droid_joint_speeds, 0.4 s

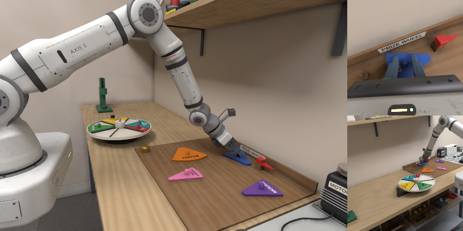R joints -13 54 95 -131 22 -31, 776 103 36, 73 -12 -67, -16 -99 0, 29. Torso joints 512. Camera 315 -546 374, 27 93 -26, 96 -27 3

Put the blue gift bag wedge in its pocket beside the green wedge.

[0.00, 0.00, 0.00, 0.00, 0.00, 0.00, 1.00, 0.000]
